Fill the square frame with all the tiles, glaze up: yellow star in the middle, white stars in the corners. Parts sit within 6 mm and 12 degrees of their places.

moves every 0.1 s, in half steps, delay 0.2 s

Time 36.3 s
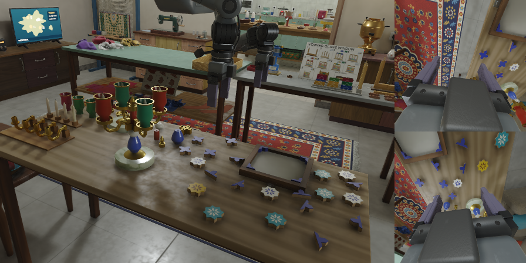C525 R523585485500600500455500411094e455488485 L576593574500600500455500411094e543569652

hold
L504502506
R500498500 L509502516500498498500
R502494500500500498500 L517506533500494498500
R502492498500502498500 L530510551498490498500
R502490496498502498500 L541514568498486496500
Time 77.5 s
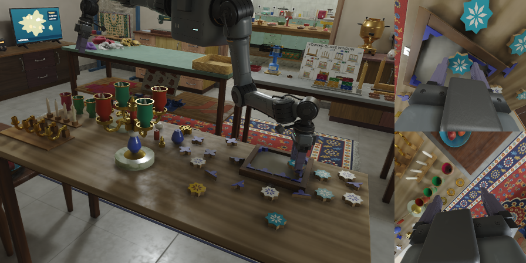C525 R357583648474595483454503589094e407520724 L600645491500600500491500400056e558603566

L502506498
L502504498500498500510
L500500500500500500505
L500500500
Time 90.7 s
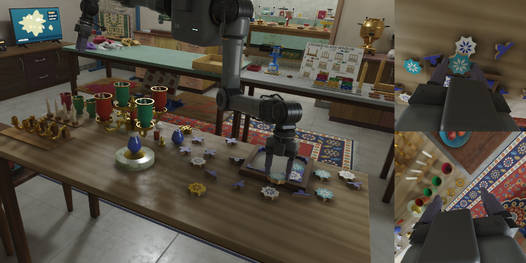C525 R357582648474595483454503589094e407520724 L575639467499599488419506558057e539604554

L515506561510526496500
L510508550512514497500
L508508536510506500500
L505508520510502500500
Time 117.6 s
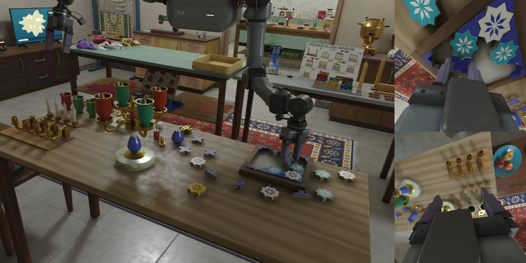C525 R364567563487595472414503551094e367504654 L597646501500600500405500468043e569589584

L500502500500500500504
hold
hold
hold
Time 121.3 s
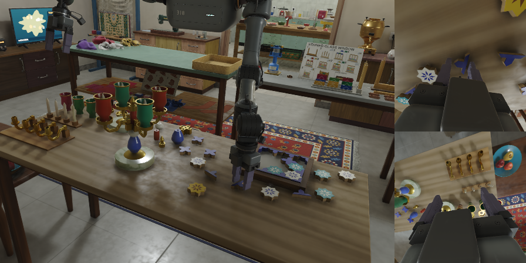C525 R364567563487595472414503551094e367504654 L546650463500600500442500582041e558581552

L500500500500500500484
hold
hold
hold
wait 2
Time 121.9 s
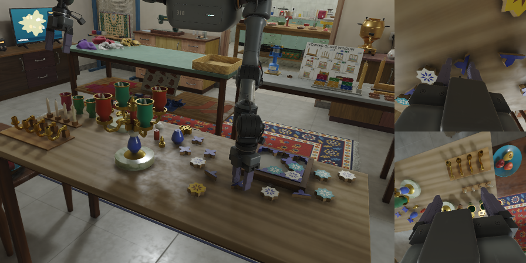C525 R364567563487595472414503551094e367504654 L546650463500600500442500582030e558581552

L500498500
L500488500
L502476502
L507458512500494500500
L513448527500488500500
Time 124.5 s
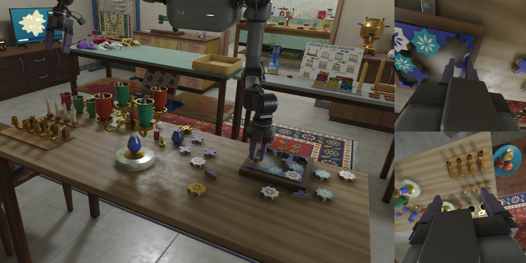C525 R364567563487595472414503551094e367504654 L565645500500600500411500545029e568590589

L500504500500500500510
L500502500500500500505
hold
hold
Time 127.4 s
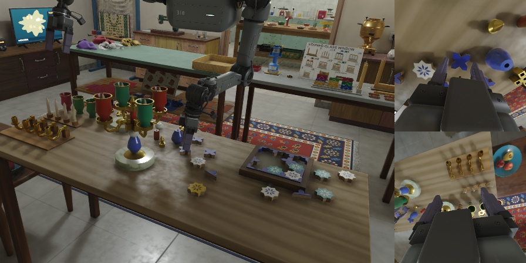C525 R364567563487595472414503551094e367504654 L497646521484599499490500600054e558589596

L500524502
L502524502
L500516500500502500485
L500510500
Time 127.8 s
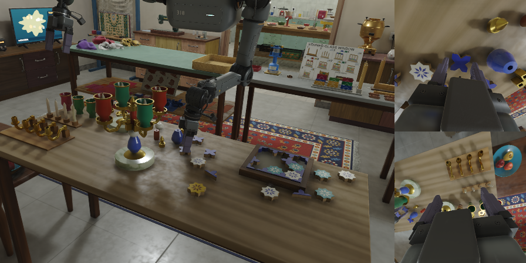C525 R364567563487595472414503551094e367504654 L497650522484599499490500600054e557589597

L500502498498500500500
hold
hold
hold
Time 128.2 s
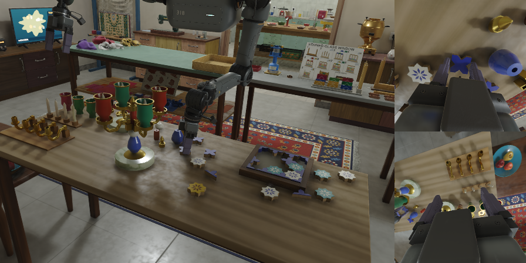C525 R364567563487595472414503551094e367504654 L497651522485599498491500600043e557589597

L500498500
L500490500500500500495
L502476500
L512456495500494500500
L530444489500486500500
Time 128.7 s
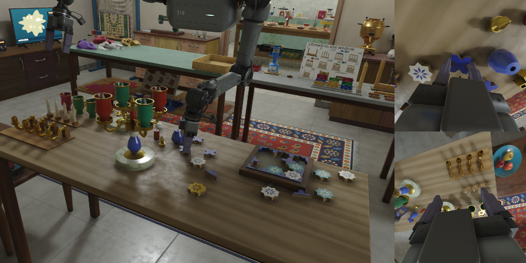C525 R364567563487595472414503551094e367504654 L498648522484599498491501600043e558589597

L557460479500466500500
L579482471502446500500
L589494468502436500500
L589498466500434500500
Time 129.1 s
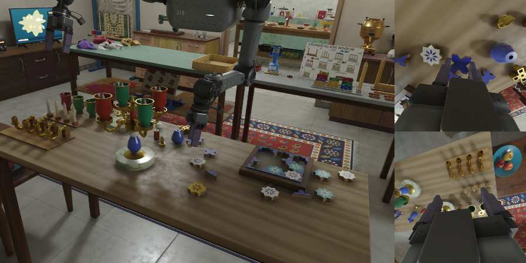C525 R364567563487595472414503551094e367504654 L509640517485599495466500594043e562589599

L589500466498434500500
L591500468500434498500
L591498468500434498500
L591498468500434500500e515502485
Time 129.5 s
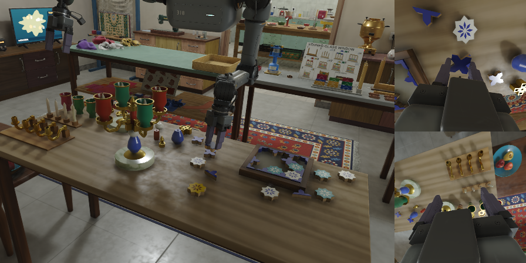C525 R364567563487595472414503551094e367504654 L529640510489599488424500565043e565589601

L591500470500434500500
L589500468500434498500
L589500468500434498500
L587500470500438500500
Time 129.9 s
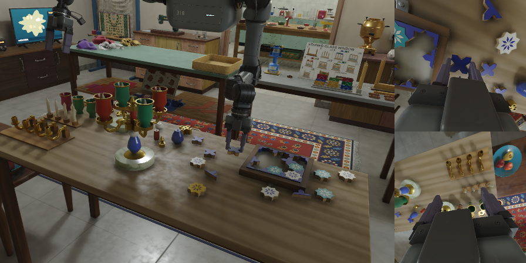C525 R364567563487595472414503551094e367505654 L549640503497599485402500520043e568589597

L579500475500444500500
L571502477500452498500
L563506479500468498500
L551508482500484500500
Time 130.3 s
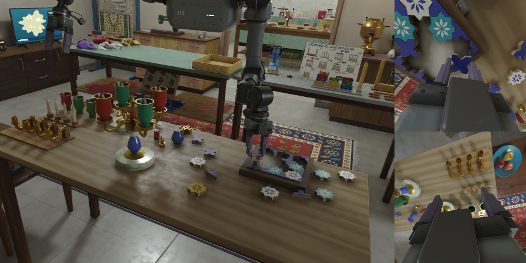C525 R364567563487595472414503551094e367505654 L567640497504599485403500476043e571590591

L534508489500494500500
L518508493
L510506498
hold
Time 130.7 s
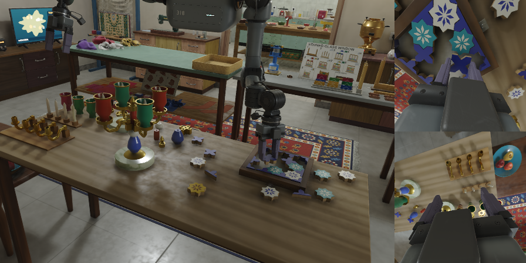C525 R364567563487595472414503551094e367505654 L575642495505599485405500469043e568590588

hold
hold
L500500500
L500504502
L498506502
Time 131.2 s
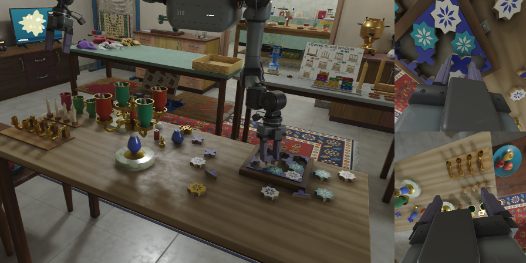C525 R364567563487595472414503551094e367505654 L576642495505599485405500469043e567590588

L498508502
L500508500
L500510500
L500510500
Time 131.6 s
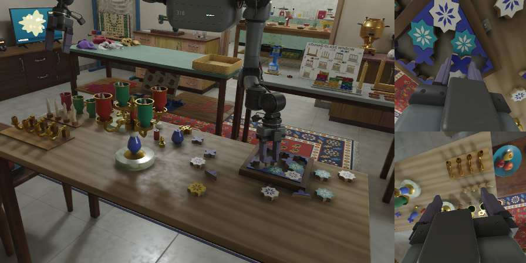C525 R364567563487595472414503551094e367505654 L576644495505599485405500469043e566590589

L500512500
L500512500
L500508500500498500500
L500506500
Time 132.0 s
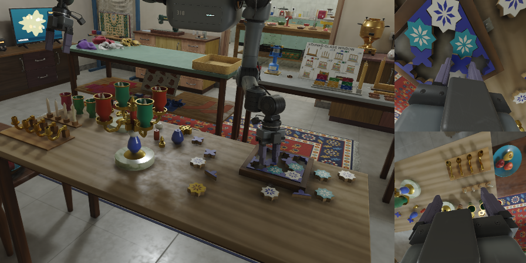C525 R364567563487595472414503551094e367505654 L576647495505599485405500469043e563590589

L500504500500500500510
L500502500500500500504
hold
hold
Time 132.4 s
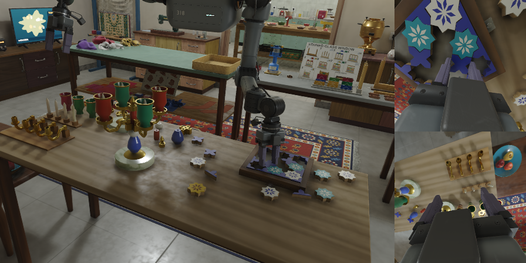C525 R364567563487595472414503551094e367505654 L576648495505599485405500468043e562590589

hold
hold
hold
hold
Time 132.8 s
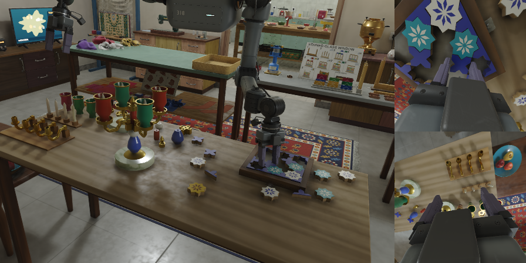C525 R364567563487595472414503551094e367505654 L576648495505599485405500468047e562590589

hold
L500488498
L500478492
L496476464502498502500
L489482432506496504521
L482488403510494504500
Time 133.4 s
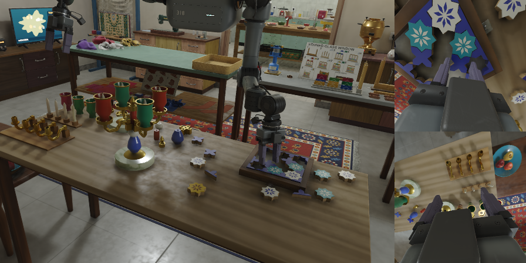C525 R364567563487595472414503551094e367505654 L575644492505599486405500467047e565590585

L481496389514494503500
L481500391514494505500
L484502405510494506500
L485508427506496504500
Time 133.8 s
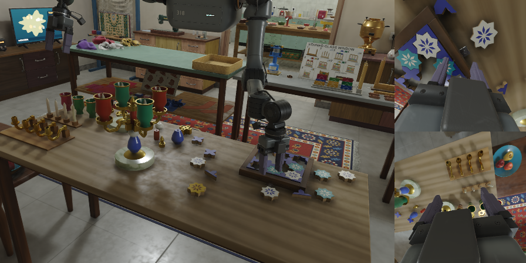C525 R364567563487595472414503551094e367505654 L571643469502600496407500463068e564584558

L490514444504498502500
L494516464
L497514480500500500500
L498508494
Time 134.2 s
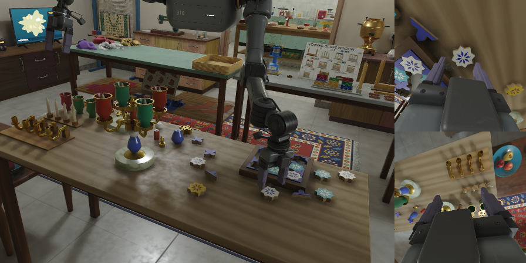C525 R364567563487595472414503551094e367505654 L569645456500600500408500461068e560576542

hold
hold
hold
L500510500
L498520500
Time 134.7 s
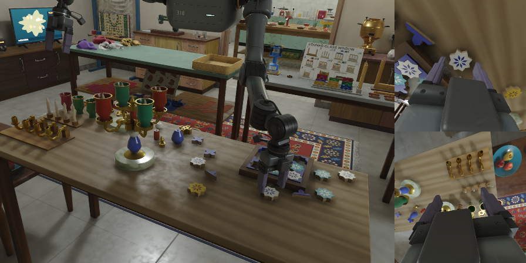C525 R364567563487595472414503551094e367505654 L569646455500600500408500461068e559575540

L498520502
L498514502500500500484
L500508500
hold
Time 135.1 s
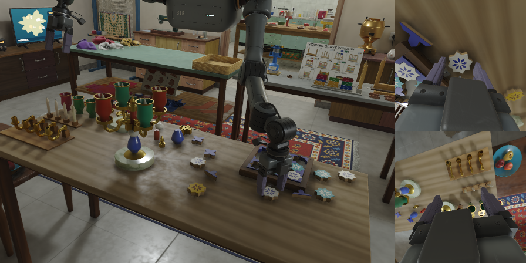C525 R364567563487595472414503551094e367505654 L568650455500600500408500461068e558574540

hold
hold
hold
L500498500
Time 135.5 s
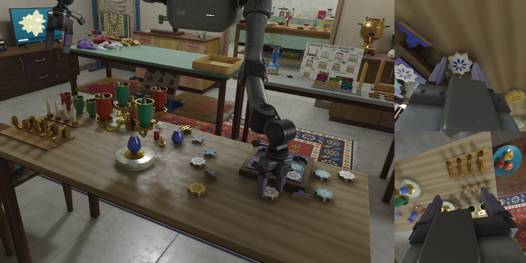C525 R364567563487595472414503551094e367505654 L568650455500600500408500461057e558574540

L502488500500500500495
L502474502500498500500
L501456514498494498500
L497444534496490496500
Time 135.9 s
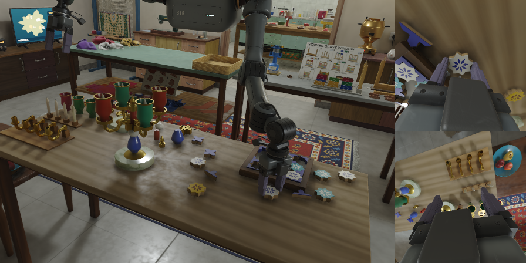C525 R364567563487595472414503551094e367505654 L569648455500600500408500461057e559575541

L493460572496480496500
L491484605496472498500
L489498613498470500500
L488502601500474500500
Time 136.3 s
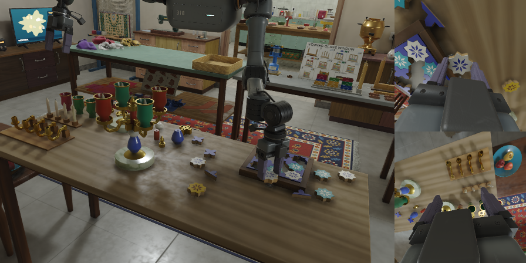C525 R364567563487595472414503551094e367505654 L567639470503600496415500448057e566584557

L491506576502480502500e535512557
L495508558502486502500e522506539
L496510540504494504500e511504524
L497510526508498506500e501502512
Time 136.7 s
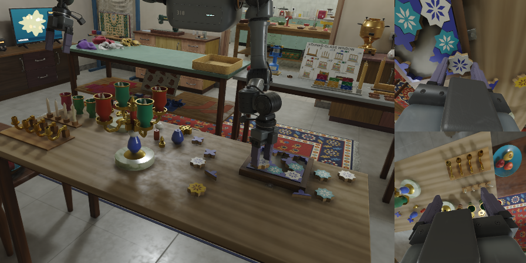C525 R364567563487595472414503551094e367504654 L565640488503600496424500435057e573587571

Le498502504
hold
L500500500
hold
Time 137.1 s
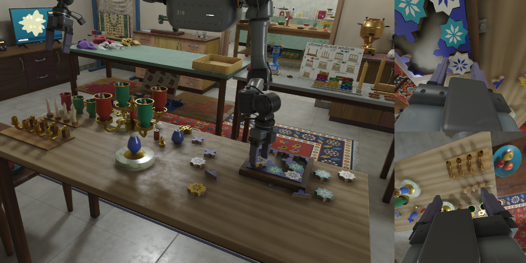C525 R364567563487595472414503551094e367504654 L565641491500600500424500435057e573588573

hold
L500504500
L502510500500502500500
L500514500
L500514500
L500512500
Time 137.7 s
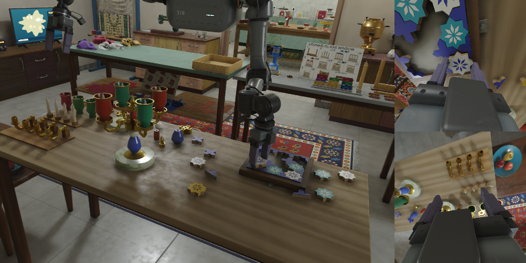C525 R364567563487595472414503551094e367504654 L565643491500600500424500435057e571588573

L500510500
L500508500
L500506498500498500510
L500502498500498500505
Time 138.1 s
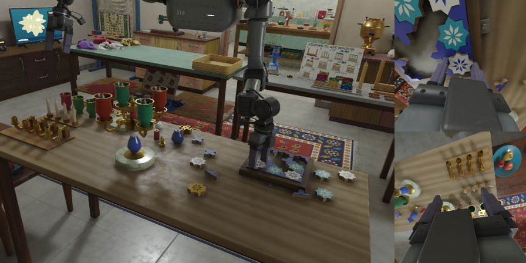C525 R364567563487595472414503551094e367504654 L565646491500600500424500435057e568588574

hold
hold
hold
hold
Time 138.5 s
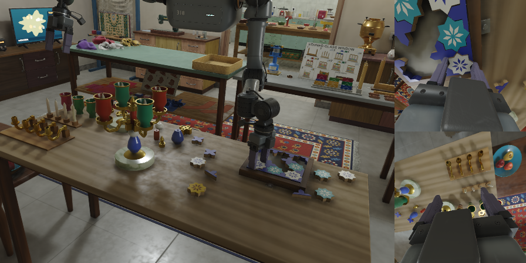C525 R364567563487595472414503551094e367504654 L565646491500600500424500435059e568588573

hold
hold
L498490498
L488480497
L462482490498500498500
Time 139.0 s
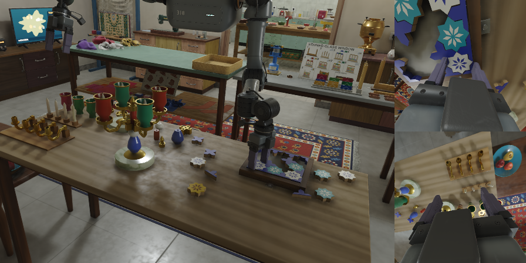C525 R364567563487595472414503551094e367504654 L565646491500600500424500435062e569588573

L431490483496500498480
L401496476
L387498473500498500500
L391500473502498502500
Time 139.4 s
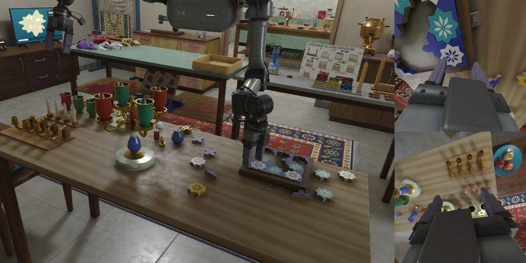C525 R364567563487595472414503551094e367504654 L554643488501600498424500435062e567587569

L403502476
L423508481502500502500
L443514486
L464514492
